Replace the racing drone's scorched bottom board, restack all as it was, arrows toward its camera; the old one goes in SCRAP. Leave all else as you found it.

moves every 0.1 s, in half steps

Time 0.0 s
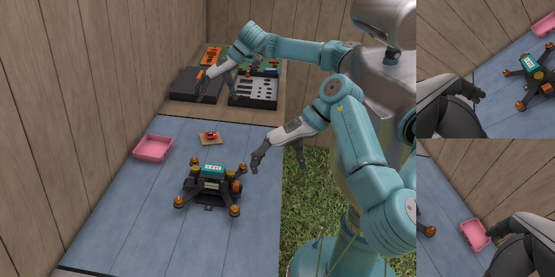C534 R507629505500600500400500492096t515488623i521606624m504606625e555608571 L542629415500600500600500508096t515512623i521394624m504394625e578608350

hold
B501505503
B504516511
B508531521
B510544530
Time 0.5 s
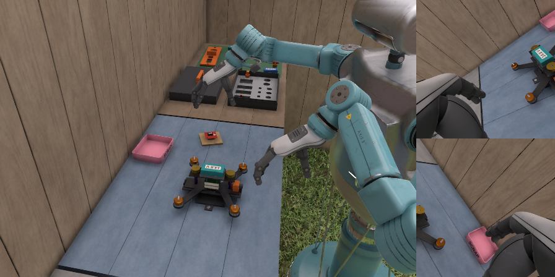C534 R504629490500600500401500488096t515488623i521606624m504606625e551608561 L543629402500600499599500512096t515512623i521394624m504394625e580608341

B512552536
B512554537
B511549534
B509540527
B506527518
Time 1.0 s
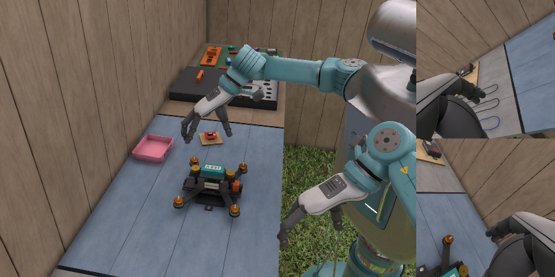C534 R499629445500600500403500476096t515488623i521606624m504606625e536608521 L549629362500600500597500524096t515512623i521394624m504394625e594608306

B503511508
hold
hold
hold
hold
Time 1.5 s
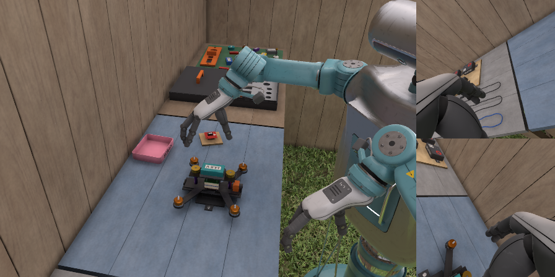C534 R499629444500600500403500475096t515488623i521606624m504606625e535608517 L549629361500600500597500525096t515512623i521394624m504394625e596608303

hold
hold
hold
hold
Rm500499500
Ri498500500m500488501
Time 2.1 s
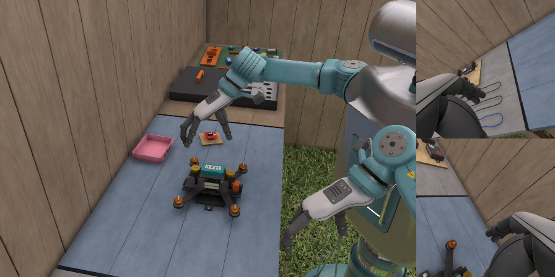C534 R499629443500600500403500475096t515488623i521606624m504606625e535608517 L549629361500600500597500525096t515512623i521394624m504394625e596608303

Ri496500500m500457488
Ri495500500m501442464
Rm502455454
Ri498500500m502479464
Rm501495484
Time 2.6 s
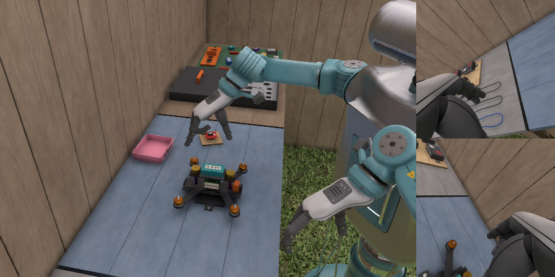C534 R499629443500600500403500475072t515488623i516604624m506545582e535608517 L549629361500600500597500525096t515512623i521394624m504394625e596608303

Rm500498493
Rm500499495
R498502502500504500500t500505501i499495501
R495508503500510500500t500510501i499489501
R493516507500518500500t500512501i500489501
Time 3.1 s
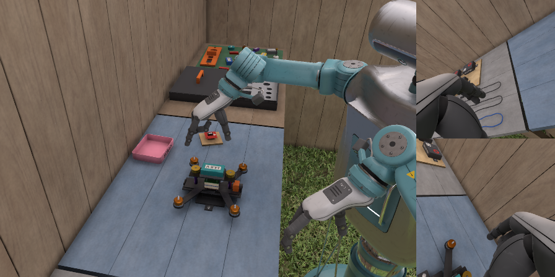C534 R499630444500600500402500478064t515493624i515600625m506543574e535608517 L549629361500600500597500525096t515512623i521394624m504394625e596608303

R490524511500526500500t500513500i500488500
R486530512500532500500t500512500i500487500
R484534514500536500500t500513500i500487500
R484536514500536500500t500514500i500487500
R486536514500536500500t500512500i500488500e496508487
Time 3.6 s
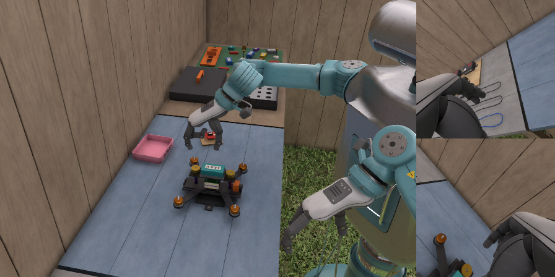C534 R495638447500600500400500507034t515512624i515580625m506543574e534612514 L549629361500600500597500525096t515512623i521394624m504394625e596608303

R486538514502538500500t500510500i500488500e495498489
R484538514502538502500t500509500i500488500e495492491
R484538514500536502500t500509500i500495500e495492489
R486538514500532500500t500508500i500495500e495494489
R490532511500526500500t500504499i500494499e495492491
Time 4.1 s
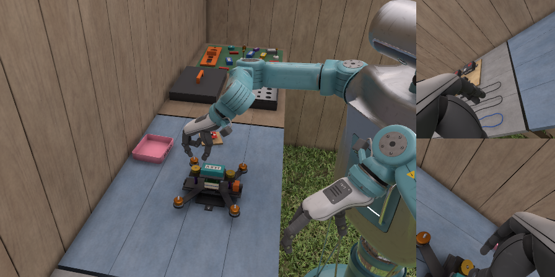C534 R491648451500600500408500539013t515526624i515567625m506543574e533611511 L549629361500600500597500525096t515512623i521394624m504394625e596608303

R493524505500516500500t499500500i500498500e497492493
R496516501500508500500t500502500i500498500e499496496
R500508502t501511497i502491497m500500498
Rt500501500i500499500m500501500
R500502500t500499501i500503501
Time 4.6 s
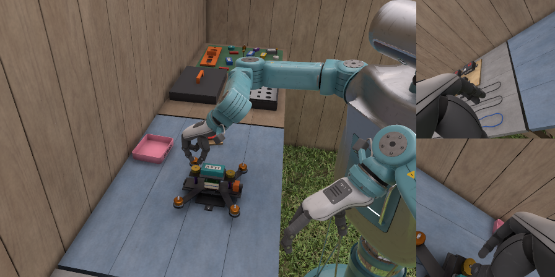C534 R490652452500600500412500547002t516534623i517558624m506543573e533610510 L549629361500600500597500525096t515512623i521394624m504394625e596608303

hold
Ri499503501m500500501
Ri499501500
Rt500506500i500494500
R500502500t500507500
Ri501493500
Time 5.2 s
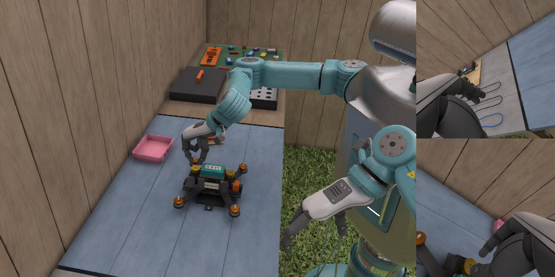C534 R490652452500600500411500547004t515533625i516560626m506544574e533610510 L549629361500600500597500525096t515512623i521394624m504394625e596608303

R500504502500500498500t500503499i500496499
Rt500508498i501492498m500500499
R498504502498502498500t500502499i500497499m500499500
Rt500507498i501493498m500500498
R500504502t501510496i502490496m500500497
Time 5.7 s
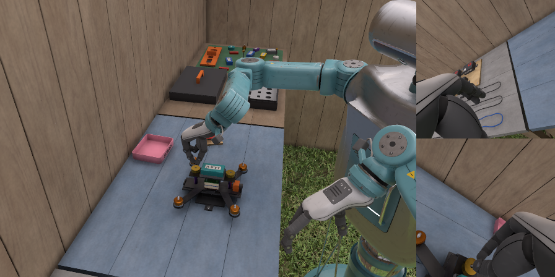C534 R490653452501600499412501547000t515540623i517553624m506543574e533611510 L549629361500600500597500525096t515512623i521394624m504394625e596608303

R500506502t501511496i502489496m500500497
R500514500t500497501i499504501m500500502
R500516500
R500510500t500496501i499505501
hold
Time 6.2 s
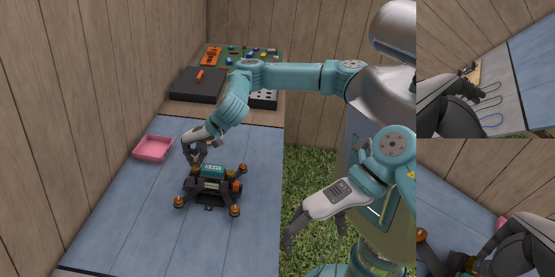C534 R490656452501600499412502547000t515538624i516555625m506543574e533612511 L549629361500600500597500525096t515512623i521394624m504394625e596608303

hold
hold
R500508498500498500500
R500516498500490500500
R498514498500450500500
R500510498500406500500i500500501e534494576
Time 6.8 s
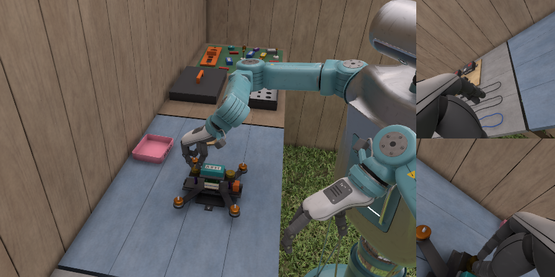C534 R490657452501600500406501534000t515537624i516556625m506544574e534612514 L549629361500600500597500525096t515512623i521394624m504394625e596608303

R502510500500382498500t500504499i500498499e544492587
R502510500500380498500t500510497i501491497m500500497e544496575
R502510498500388498500t500508498i501492497e535490555
R504510499498398500500t500504499i501495498m500500497e523488534
R506508501498404500500m500500497
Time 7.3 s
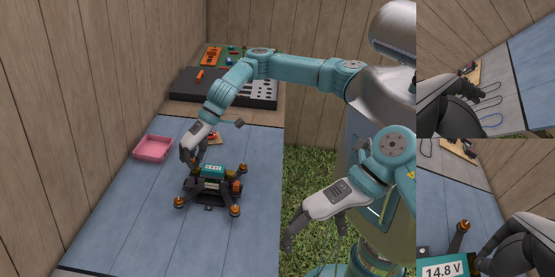C534 R489657451501600501421501438000t516543623i516555625m506544572e543609530 L549629361500600500597500525096t515512623i521394624m504394625e596608303

R506508501500406498500t500501500m500500497
R504508501500406498500
R502508500500402498500
R502508500500396500500
R502508502500390500500
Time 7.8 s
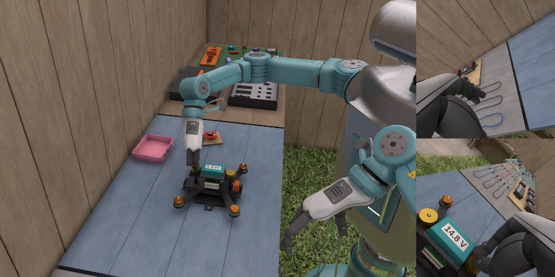C534 R490657451500600501497501400000t517544623i516556625m506544569e539612524 L549629361500600500597500525096t515512623i521394624m504394625e596608303

R502508502500384500500
R502502502500404500500i501494499
R502494502500450498500t499501499i501493498m500500499e480488453
R500490502500512500500t499500500i501494499
R498492502502572500500t499495502i500501501m500500506
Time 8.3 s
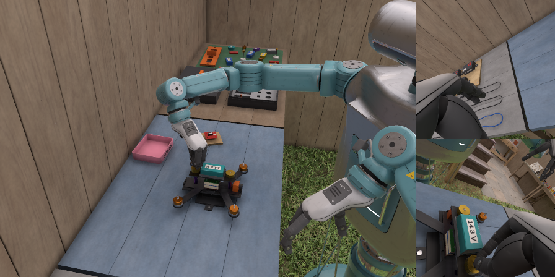C534 R490656451499600501551501414000t516542623i517554625m506544568e533612510 L549629361500600500597500525096t515512623i521394624m504394625e596608303

R500496500500604500500m500500506
R500498500498610500500e544488585
R500500500498606500500
R498498500498600500500
R500498500498596500500
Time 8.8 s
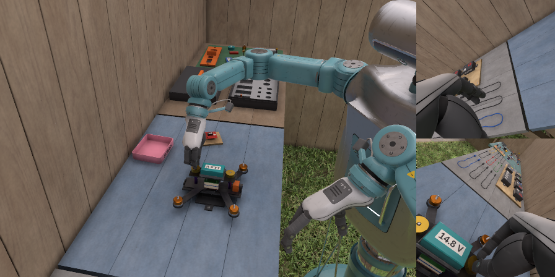C534 R490656452500600502460502408000t515538625i516556626m506544574e542609529 L549629361500600500597500525096t515512623i521394624m504394625e596608303

R500500500498596500500e508502511
R498500500498598500500e497532492
R498500500500604500500
R498500502500612500500
R498498502500618502500
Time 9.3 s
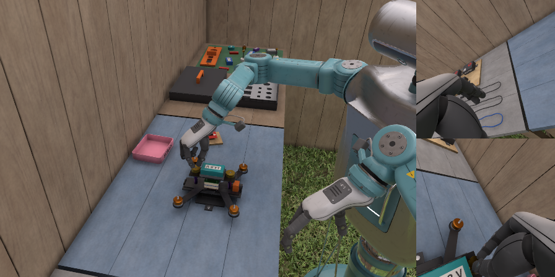C534 R490656452502600500403502476000t515538625i516556626m506544574e541613526 L549629361500600500597500525096t515512623i521394624m504394625e596608303

R498500502500622500500e453500417
R498502502500608500500
R500510502502564500500
R502516500502508500500
R500512500502446500500
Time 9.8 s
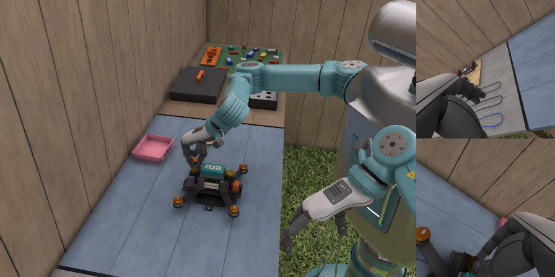C534 R490657452500600498410501543000t515538625i516555626m506544574e534614512 L549629361500600500597500525096t515512623i521394624m504394625e596608303

R500512500502400498500i500501500
R500512500502380498500
R502512500502378498500
R502512502500388498500t498499500
R500510502500398500500t497498500
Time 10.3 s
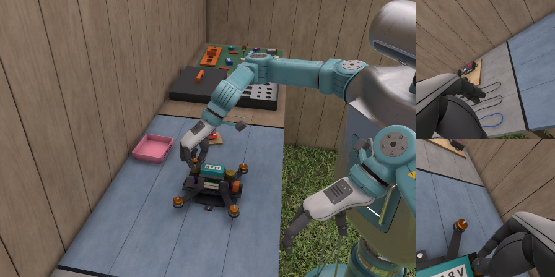C534 R490657451502600501414502450000t517540624i516556626m506544574e543613529 L549629361500600500597500525096t515512623i521394624m504394625e596608303

R500510502500400500500
R500510502500400500500t496497500
R498510502500400500500
R498510502498398500500
R498510502498394500500t496498500e466506441
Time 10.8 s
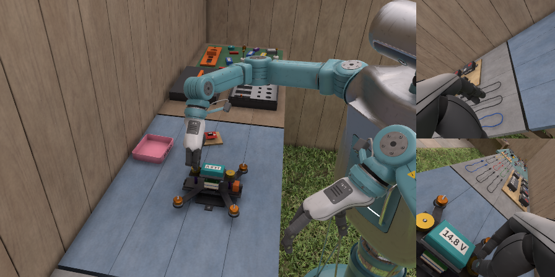C534 R491657451501600502486502401000t516538624i516556626m506544574e540615525 L550629361500600500597500525096t515512623i521394624m504394625e596608303

R498510502498388502500
R498508500498386502500t495497501
R498500500498422500500i499499499
R498492500500472500500
R498492500500536502500
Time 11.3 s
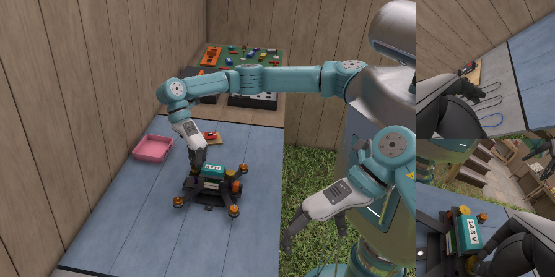C534 R491657451500600501555501417000t513536625i516555625m506544574e532614508 L549629361500600500597500525096t515512623i521394624m504394625e596608303

R498494500500588502500t501500500e535500584
R498498502500612500500t503502500i500501501
R498500500498614500500
R498500498496608501500
R500500500496602499500
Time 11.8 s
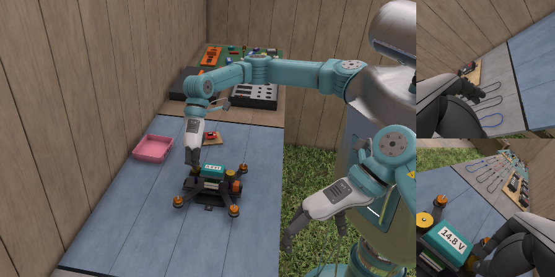C534 R490656452500600502468502405000t515538625i516557626m506544574e542613528 L549629361500600500597500525096t515512623i521394624m504394625e596608303

R500498500498598500500
R498498500500600500500e502516500
R498500502498606500500
R498500502498614500500
R498498502500618500500
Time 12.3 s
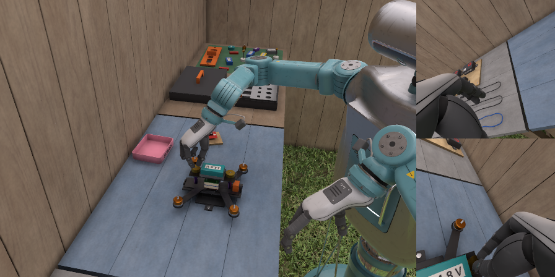C534 R490656452502600500405502470000t515538625i516556626m506544574e541616527 L549629361500600500597500525096t515512623i521394624m504394625e596608303

R498500502500622500500e455506419
R498502502502618500500
R500508502502578500500
R500516500502526500500
R500514500502462500500
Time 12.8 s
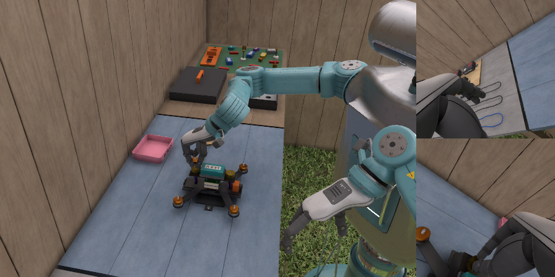C534 R490657452501600498411501545000t515538625i516556626m506544574e534618511 L549629361500600500597500525096t515512623i521394624m504394625e596608303

R502512498502410498500
R502512498502384498500
R502512500500378498500
R502512500500384498500t499499500
R502512500500392498500i500500499
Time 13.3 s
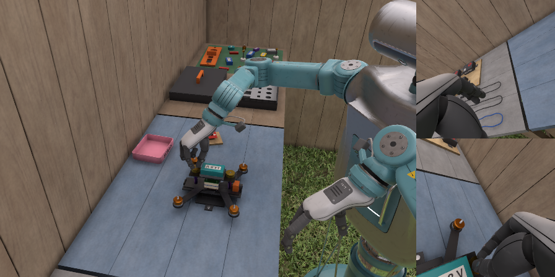C534 R490657451501600500411501455000t516539624i516556626m506544574e543616528 L549629361500600500597500525096t515512623i521394624m504394625e596608303

R502512500500396498500
R500512502500400500500
R500512502500400500500t498498500
R498510502500396500500
R498510502500390500500e462504438
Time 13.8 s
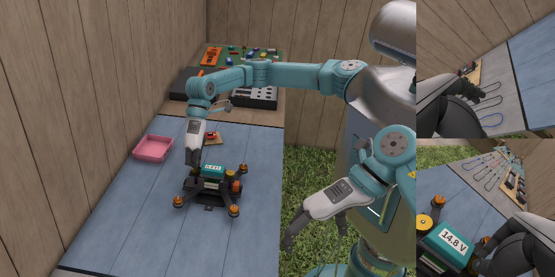C534 R491657451500600502482502402000t517539624i516556625m506544574e541617525 L549629361500600500597500525096t515512623i521394624m504394625e596608303

R498510502500384500500t496497501i500500501e455498417
R500510502500384500500e454492400
R500502500498418500500
R500494500t495496501
R498492500500530500500
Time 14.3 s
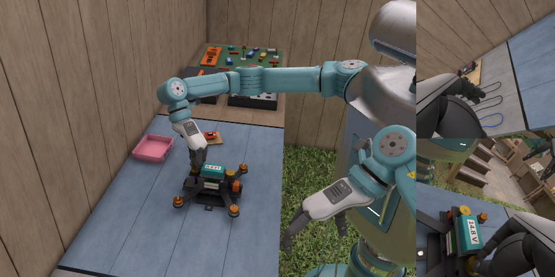C534 R491657452499600501555501417000t515538624i516556626m506544574e532615508 L549629361500600500597500525096t515512623i521394624m504394625e596608303

R496494499500584500500t499499500
R498498502500610500500t502501500
R498498500498614500500e546492587
R498498498498608502500t502502500
R500500500498602502500
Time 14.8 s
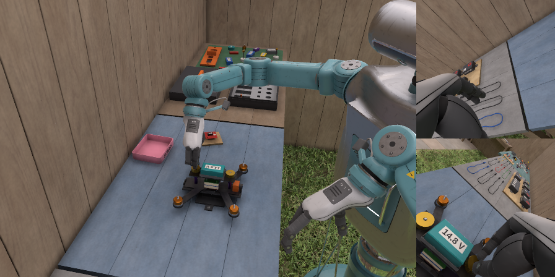C534 R490656452500600502470502405000t514537625i516556626m506544574e542615527 L549629361500600500597500525096t515512623i521394624m504394625e596608303

R500500500498600500500e519502525
R500500500498602500500e507536497
R498500500498602500500e495550477
R496498501498572502500
R496498501498532502500
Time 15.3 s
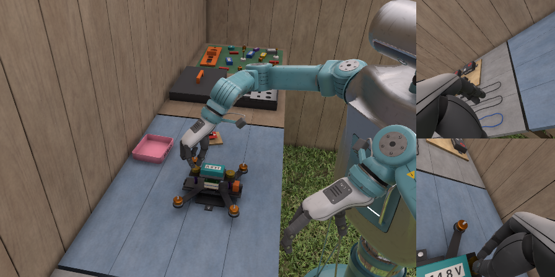C534 R490656452501600500409501458000t515538625i516556626m506544574e543621527 L549629361500600500597500525096t515512623i521394624m504394625e596608303

hold
hold
hold
hold
R502502500502548498500
R502502500503598496500
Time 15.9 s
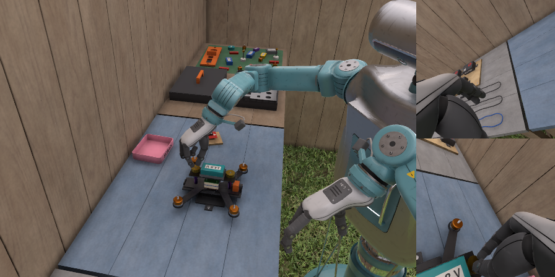C534 R490656452502600500404502473000t515538625i516556626m506544574e542622525 L549629361500600500597500525096t515512623i521394624m504394625e596608303

R500500500502620500500
R500500502502614500500e460502411
R500508502502572502500
R500514500502520502500
R500514500502456500500
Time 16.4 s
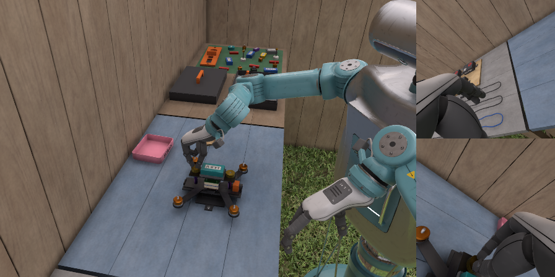C534 R490657452501600499410501545000t515538625i516555626m506544574e535623509 L549629361500600500597500525096t515512623i521394624m504394625e596608303

R500512498503406496500
R502514498501382496500e540484589
R502514498501378496500i500501500
R504514499500382498500
R504514501498388498500t500500499i500501500
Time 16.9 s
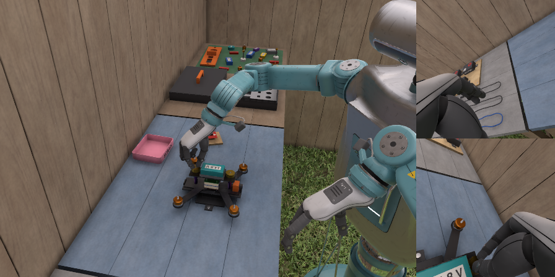C534 R490657452502600502412502452000t515538625i516556625m506544574e543620527 L549629361500600500597500525096t515512623i521394624m504394625e596608303

R502512500498394498500
R502512502500396498500
R502512500500394498500
R504512501500390498500
R504512503500384498500
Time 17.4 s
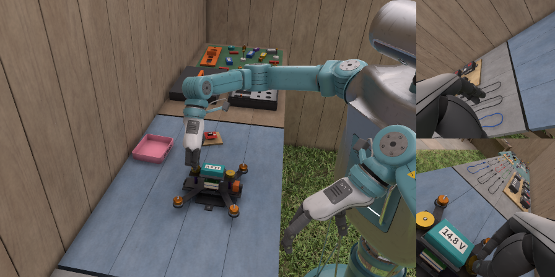C534 R490657451500600502489502401000t515538624i516555625m506544574e540620523 L549629361500600500597500525096t515512623i521394624m504394625e596608303

R504512503500380498500t500500501
R504508503500392498500
R502500502500436498500
R500494500500492500500
R498494500502554502500e520500555
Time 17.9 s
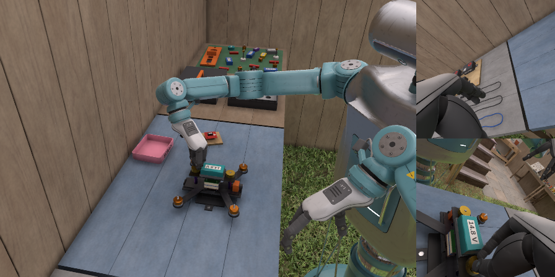C534 R491656452500600502553502415000t516538625i516556625m506544574e533618507 L549629361500600500597500525096t515512623i521394624m504394625e596608303

R498496502502598502500
R500500502500614500500
R498498500498616502500
R498498498498608502500
R500498500498600502500e523486538
